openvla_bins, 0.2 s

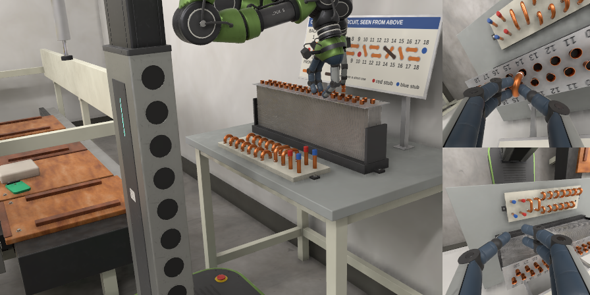R 278 -160 1316, -7 84 55, -46 -51 72, 17, tips 0 -18 145, 12 17 147, -12 17 147. L 370 -212 1502, 6 100 6, 4 -6 100, 7, tips 0 11 145, 12 -13 146, -12 -13 146. Base. Camera 522, -7 -95 -29

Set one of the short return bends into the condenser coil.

128 128 128 128 128 128 36 128 128 128 128 128 128 128 128 128 128 129 129 128 128 128 0 128 128 128 128 128 128 128 128 128 128 128 128
